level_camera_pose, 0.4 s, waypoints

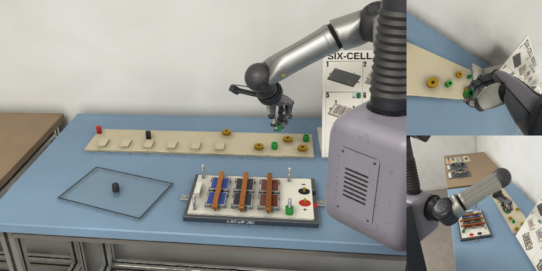R 177 587 1209, 2 100 3, 69 -4 72, 10, tips 12 27 104, 20 52 105, 5 49 105, -9 36 48. Base. Camera 694, -2 45 89, 100 5 0
R544647552502600503569496572010t500500500i500500500m500500500r500500500 B500500500

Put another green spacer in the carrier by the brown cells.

R546647519502600503563496577000t500508498i499496499m500496498
